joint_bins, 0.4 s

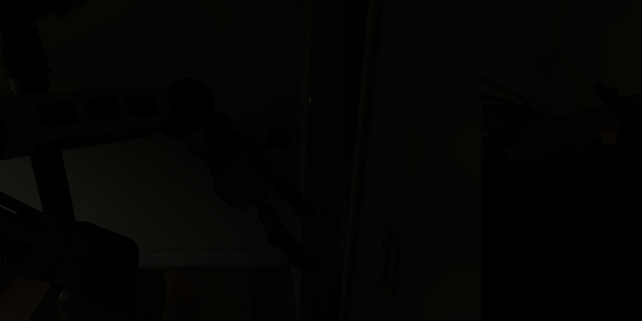R joints -61 -47 -29 142 123 -57 59, 376 -3 1183, 66 -4 -75, -5 -100 1, 138. Torso joints 366. Camera 291 -582 1584, -3 91 -42, 100 3 -2

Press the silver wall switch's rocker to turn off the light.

done
